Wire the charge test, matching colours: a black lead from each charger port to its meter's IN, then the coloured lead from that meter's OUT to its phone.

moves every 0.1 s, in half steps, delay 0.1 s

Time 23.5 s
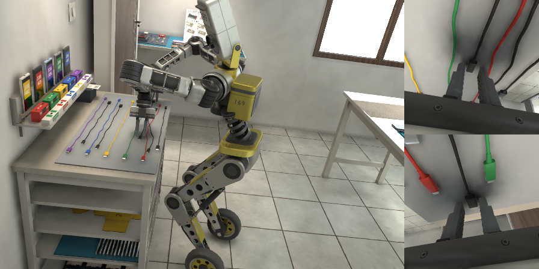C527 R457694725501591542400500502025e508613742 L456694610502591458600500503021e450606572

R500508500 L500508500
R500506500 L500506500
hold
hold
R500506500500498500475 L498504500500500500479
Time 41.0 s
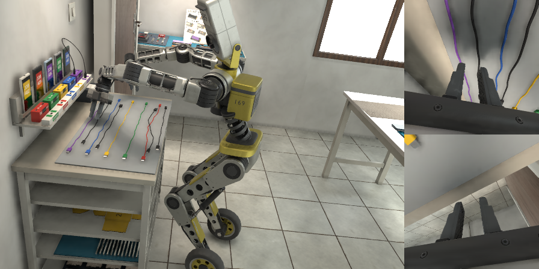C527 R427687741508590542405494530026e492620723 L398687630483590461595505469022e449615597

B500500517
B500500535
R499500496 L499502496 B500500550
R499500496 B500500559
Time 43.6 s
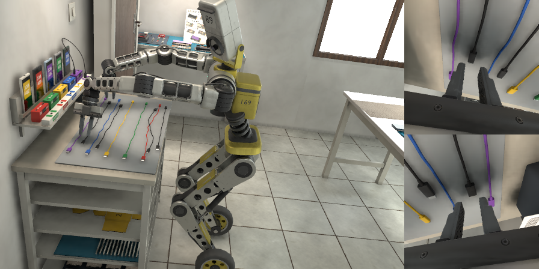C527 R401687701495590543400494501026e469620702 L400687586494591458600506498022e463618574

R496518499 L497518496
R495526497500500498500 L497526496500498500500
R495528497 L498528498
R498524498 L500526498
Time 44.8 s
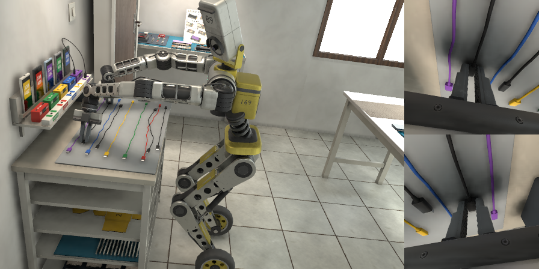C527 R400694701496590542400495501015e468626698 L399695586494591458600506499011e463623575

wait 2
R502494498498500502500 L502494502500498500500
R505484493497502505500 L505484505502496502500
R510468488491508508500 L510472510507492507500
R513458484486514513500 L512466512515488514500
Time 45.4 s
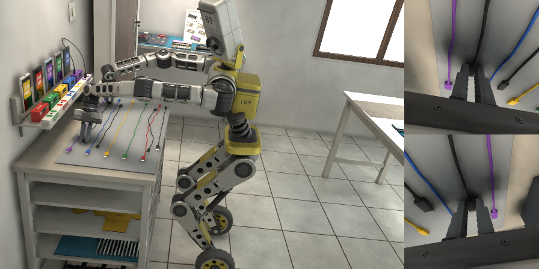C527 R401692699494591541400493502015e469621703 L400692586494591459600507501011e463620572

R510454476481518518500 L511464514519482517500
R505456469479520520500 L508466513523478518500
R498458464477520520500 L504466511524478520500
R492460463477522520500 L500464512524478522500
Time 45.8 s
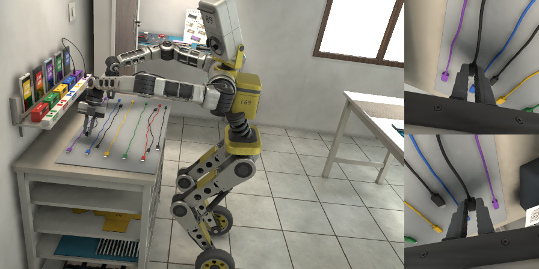C527 R402682694486595529404481518015e472613712 L402685589486595472597519517011e465612561

R490458463477522520500 L498464513522478523500
R490458463477520522500 L496464511522480521500
R490458463475520522500 L498464511524480520500
R492458463477522522500 L498462511524478520500
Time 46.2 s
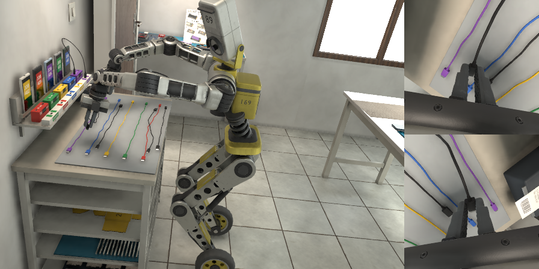C527 R400674686476596517411471535015e474610716 L402678591475595483589529534011e468609554

R491458461477522520500 L495462509524478522500
R490458463477520520500 L497462509522478521500
R490456463477520522500 L497462509522478521500
R490456463477522522500 L498462511524480522500
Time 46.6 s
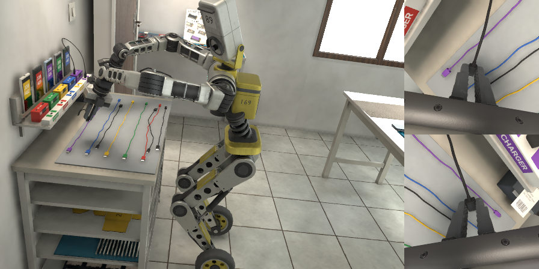C527 R398663677460592504425465557015e477605720 L401668594460591495574536557011e473605544

R490456463477522522500 L497460509524480522500e518484475
R490456463477520522500 L497460509522478521500
R490456465477520522500 L495460509522478521500
R490456465477522520500e506480497 L495462507524478520500
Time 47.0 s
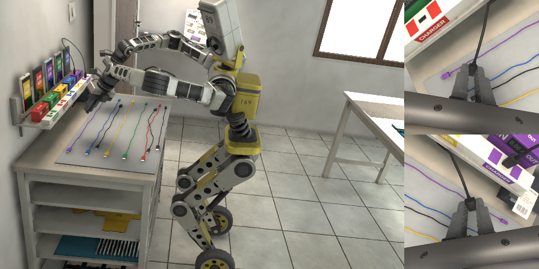C527 R396653669445583496442465574015e478602721 L400659596445583503558535574011e477602539

R490456465477522520500 L497460507524478522500
R490454465477522522500 L499460506522478523500
R490454465477522522500 L497460507522478521500
R488456467477522522500 L497458507524478520500
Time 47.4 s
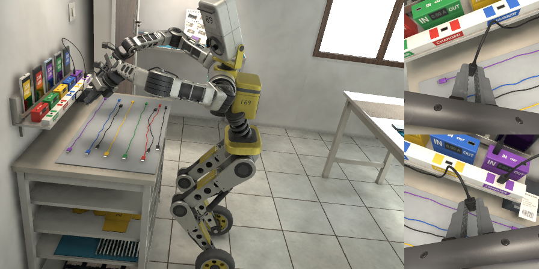C527 R394643661431572493461471588015e479599719 L400650597431572506539529588011e479601535

R481466471477520522500 L497458507524478522500
R469476475475520522500 L499460504522478523500
R458488479475522520500 L499460506522478521500e504494497
R450494482477522522500 L497460507524480520500
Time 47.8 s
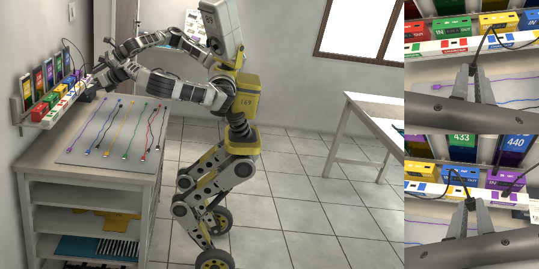C527 R388637655419558493480483596015e476600715 L399641599419558505519518597011e480601534

R451500484479520522500 L497460505522480521500
R453500488479518520500 L498464502521480519500
R464500490484514515500 L501472504517486515500
R479500494490510510500 L500484502510492509500
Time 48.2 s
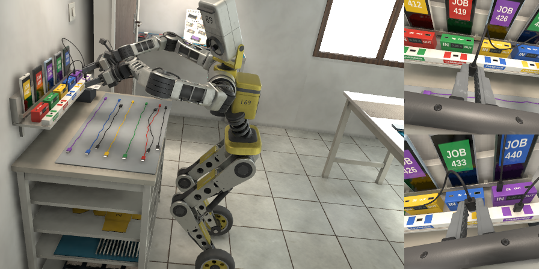C527 R378636652411545498496497600015e472606708 L399633600411545501503503600011e480602535

R489500498 L500492500505496503500
L500498500500498502500
hold
hold
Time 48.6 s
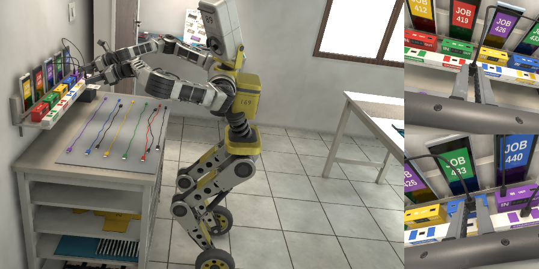C527 R376636651409542499499500600015e472607707 L399631600409542500500500600011e479602535

R501510494500504500500 L500500500
R500524486500506500500
R501536480500506500500e491512473
R501542480500508502500e491516469
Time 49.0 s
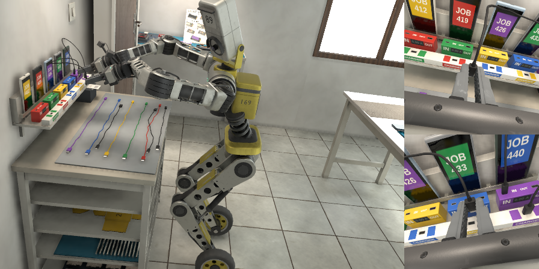C527 R376640649409542502502500600015e470609703 L399631600409542500500500600011e479602535

R500536486
R501528494
R502520500
R500516500500500498500
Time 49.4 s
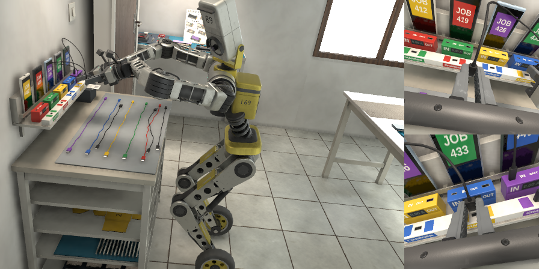C527 R376647647409541504505500600015e469612700 L399631600409542500500500600011e479602535

R500518500
R502522500502500498500
R502528502
R504534499499500494500
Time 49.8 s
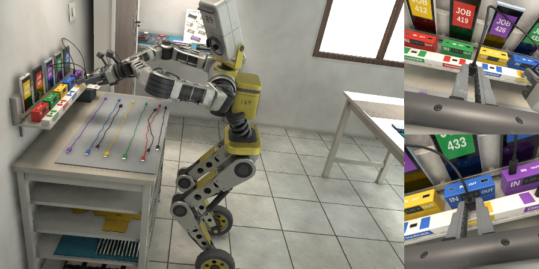C527 R376649647409541505505500600015e469613700 L399631600409542500500500600011e479602535

R504542499
R506544499500500490500
hold
R506538499
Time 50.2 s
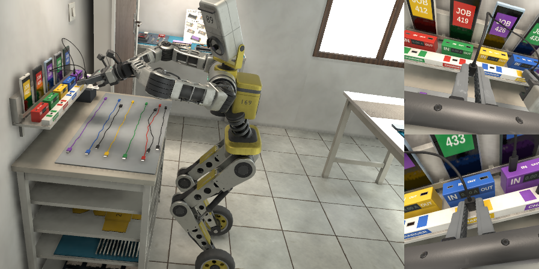C527 R376651647409540505505500600015e469615700 L399631600409542500500500600011e479602535

R504528499500500490500
R502514500501500492500
R502506500499500494500
R500498500500500498500
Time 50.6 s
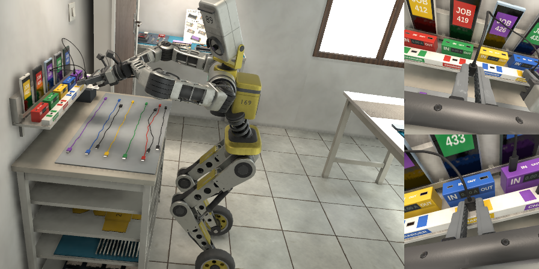C527 R376651647409542505505500600015e469614700 L399631600409542500500500600011e479602535

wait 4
R502496500
hold
hold
R502496500500500500511
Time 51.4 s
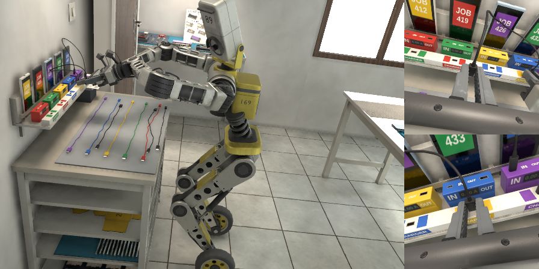C527 R376651647409542505505500600015e469614700 L399631600409542500500500600011e479602535

hold
hold
hold
R500500502 L496502501
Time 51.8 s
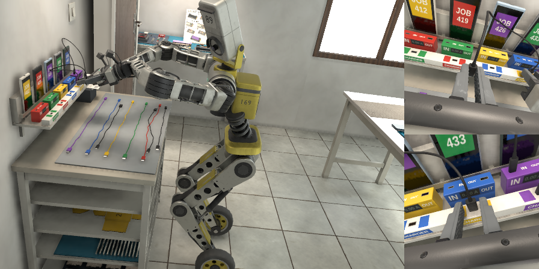C527 R376650647409542505505500600026e469614700 L399631600409542500500500600011e479602535

R508496501 L484500503
R520492499e504486510 L467500508
R536484500e508478521 L442498514
R550480506e509478529 L418498518
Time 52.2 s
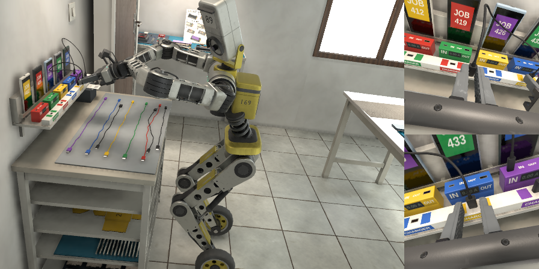C527 R381648647409542505505500600026e470611703 L391631601409542499500500600011e476602539

R555482523e516478548 L404498520
R556490543500498500500e521484561 L402498521
R554496566e529488576 L416498518
R553502582e539492587 L434498515
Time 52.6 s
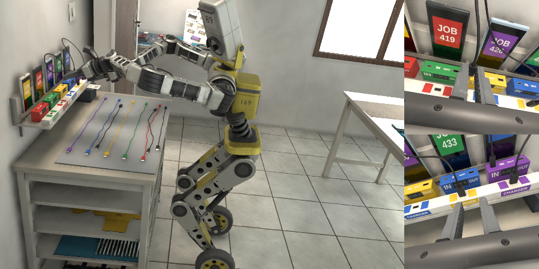C527 R393645656409542504504500600026e475607716 L371631606410543499500500600011e469604552

R550500591e548498591 L459500509
R549500595e559500593 L483500505
R547498595e566500588 L494498501
R546498594e571504581
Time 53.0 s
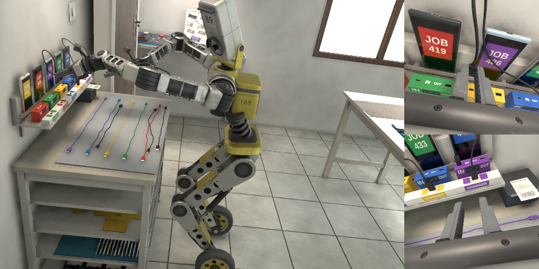C527 R404645676409542504504500600026e487607736 L365631607409542500500500600011e467605557

R546498594500498498500e581510580
R544496594e588514574
R544498590e588518562
R540498582e588520554
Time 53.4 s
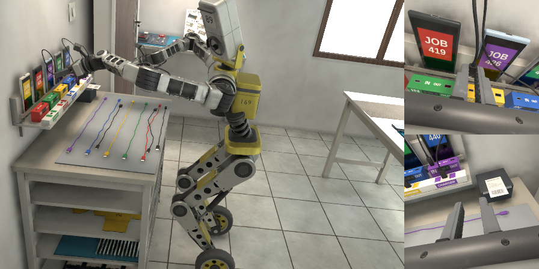C527 R414644696409542503503500600026e506610752 L365631607409542500500500600011e467605557

R531498562e569516537
R519498539
R507500519
hold
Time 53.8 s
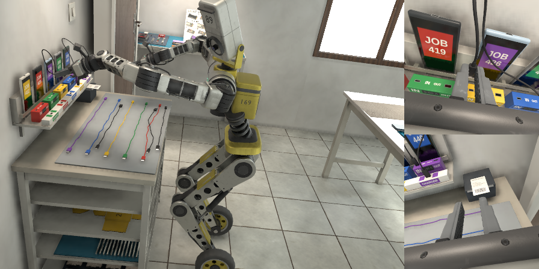C527 R419644706409542503503500600026e517613758 L365631607409542500500500600011e467605557

R500500500
hold
L500502502
L501512506
L500526510
L498540514
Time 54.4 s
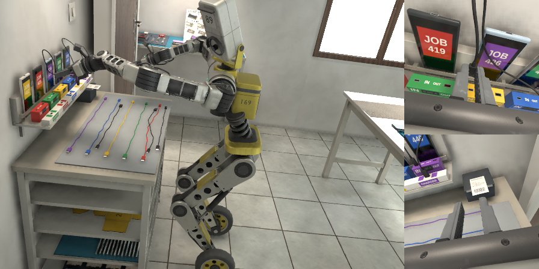C527 R419644706409542503503500600026e517613758 L365632608409542500500500600011e467607558

L499546516
L500540510
L501528504
L502520502
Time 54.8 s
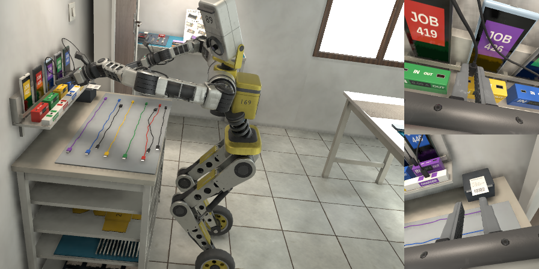C527 R419644706409542503503500600026e517613758 L365641610409542500500500600011e466611560

L500516500
L500518500
L502522500502500498500e500502500
L502528500
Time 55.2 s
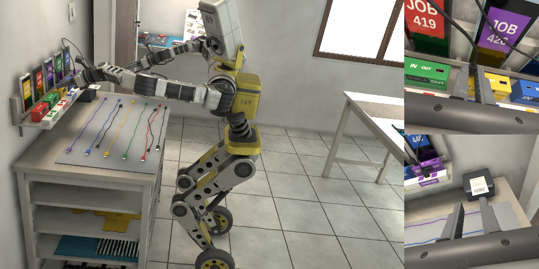C527 R419644706409542503503500600026e517613758 L365644610409541500500500600011e465612560

L504534499499500494500
L504540499499500492500
L506542501500500490500
hold
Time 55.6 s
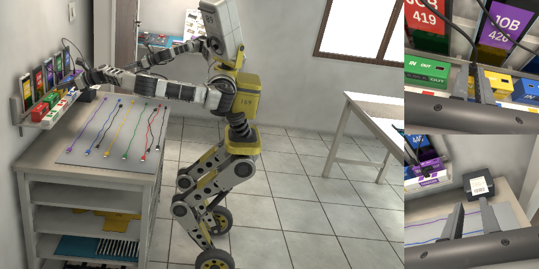C527 R419644706409542503503500600026e517613758 L365646610408540500500500600011e465613560

L504540499
L502528500500500490500
L502516500501500492500
L500506500499500494500
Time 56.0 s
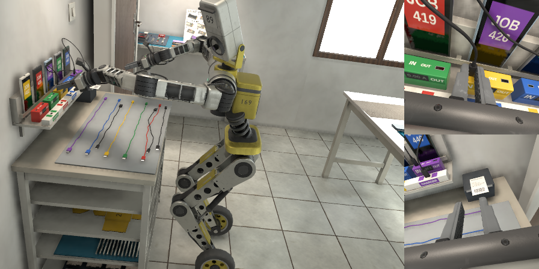C527 R419644706409542503503500600026e517613758 L365646610409540500500500600011e465613559

L500500500499500496500
L500498500
L500498500500500500500
hold
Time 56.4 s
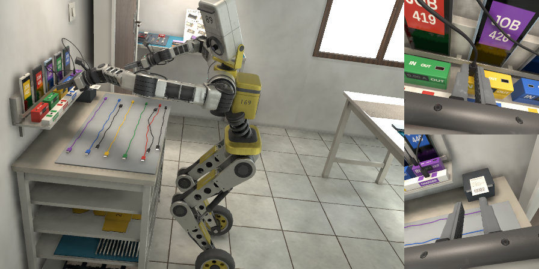C527 R419644706409542503503500600026e517613758 L365646610409542500500500600011e465613560

hold
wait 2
L500498500500500500511
hold
hold
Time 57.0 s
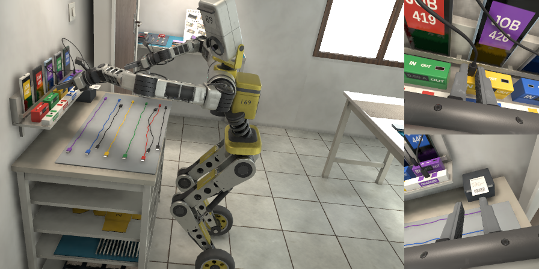C527 R419644706409542503503500600026e517613758 L365645610409542500500500600022e465612560

hold
R502502500502498500500 L506500501
R508506499505494495500 L514494500
R516512499509490490500 L528486499500502500500
